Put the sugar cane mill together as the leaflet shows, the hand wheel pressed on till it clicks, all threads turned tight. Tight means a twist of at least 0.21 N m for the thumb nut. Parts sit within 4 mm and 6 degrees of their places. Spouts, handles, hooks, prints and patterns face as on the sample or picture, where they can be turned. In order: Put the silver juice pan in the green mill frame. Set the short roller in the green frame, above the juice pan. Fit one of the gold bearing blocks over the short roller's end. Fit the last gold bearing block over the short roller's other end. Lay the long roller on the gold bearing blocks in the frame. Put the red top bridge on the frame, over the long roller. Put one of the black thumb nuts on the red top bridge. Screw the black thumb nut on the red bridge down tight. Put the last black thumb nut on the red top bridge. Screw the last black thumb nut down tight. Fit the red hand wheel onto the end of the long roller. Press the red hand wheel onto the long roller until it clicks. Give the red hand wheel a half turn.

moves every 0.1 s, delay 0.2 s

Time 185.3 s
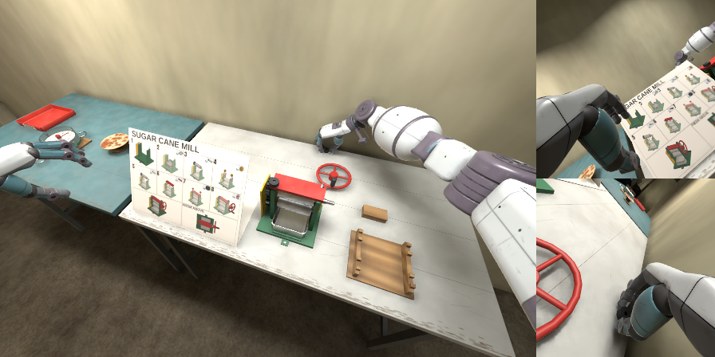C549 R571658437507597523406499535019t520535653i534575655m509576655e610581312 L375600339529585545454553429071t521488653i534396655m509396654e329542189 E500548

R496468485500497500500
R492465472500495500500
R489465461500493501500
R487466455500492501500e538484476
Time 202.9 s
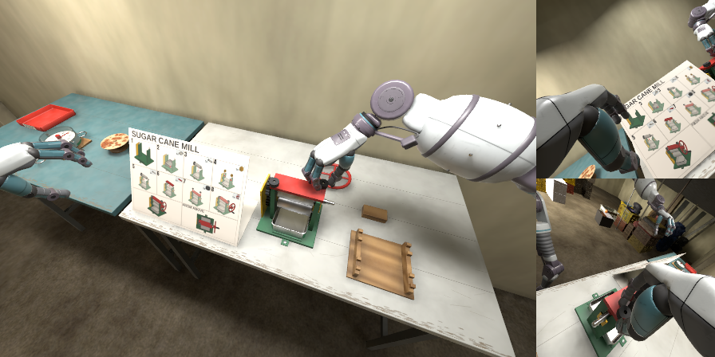C549 R541614347499600500401499483022t522536653i534577654m509578654e647573280 L375600339529585545454553429071t521488653i534396655m509396654e329542189 E500548

R499499499500517500500
R499499499500529500500
R499499500500538500500t505532488
R499499501500542501500
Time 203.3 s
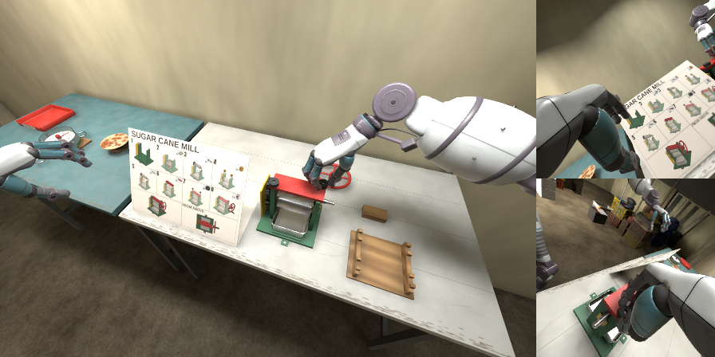C549 R541615347499600499400499498018t520537653i533576654m508577654e650572275 L375600339529585545454553429071t521488653i534396655m509396654e329542189 E500548

R499499501501542501500
R499499501501542500500t510532488i498486495e506510483
R499499501500543500500e498523490
R500499502500544500500t513532488
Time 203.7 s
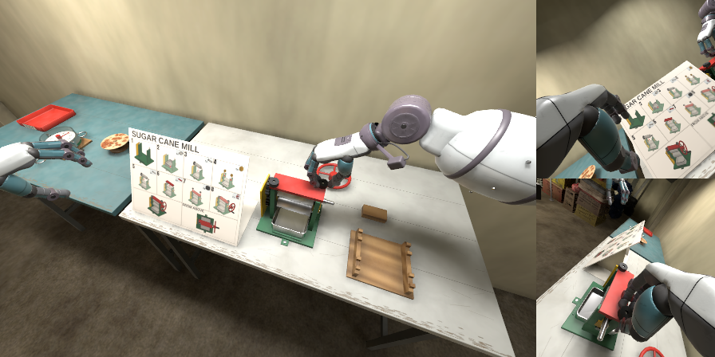C549 R541615347499600500415499553017t515538652i534574653m508577654e655571267 L375600339529585545454553429071t521488653i534396655m509396654e329542189 E500548

R500499502500545500500
R501498502500541499500t517532488m499483493
R501498502500533499500
R501498502500521499500
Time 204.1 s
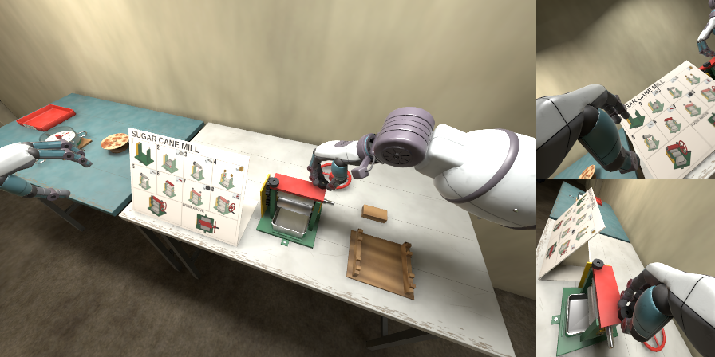C549 R541615347499600501459499591015t512539651i535572653m508577654e652580268 L375600339529585545454553429071t521488653i534396655m509396654e329542189 E500548

R502499502500511499500t520531489
Rt521530490i497491497m500483493
R503499502500502499500t522529490m500484493
Rt523528490
